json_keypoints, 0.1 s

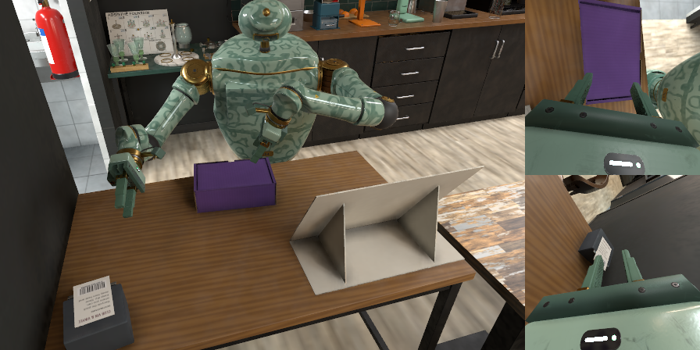R 751 -323 198, 93 12 -35, 36 -10 93, 34. L 449 -26 175, -16 -46 -87, -99 8 13, 69. Base. Camera 1435 10 739, -83 -2 -55, -1 100 -1
{"right": {"points": [639.7, -337.6, 240.5, 741.3, -320.6, 173.2, 760.9, -326.0, 223.2]}, "left": {"points": [467.3, 29.7, 279.9, 404.8, -22.2, 181.2, 492.3, -29.6, 169.4]}, "base": [0.0, 0.0, 0.000]}

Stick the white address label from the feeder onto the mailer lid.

{"right": {"points": [658.2, -346.1, 219.2, 767.6, -339.8, 163.2, 781.1, -342.3, 215.4]}, "left": {"points": [467.4, 29.8, 279.9, 404.8, -22.2, 181.2, 492.3, -29.6, 169.3]}, "base": [0.2, 0.2, 0.000]}
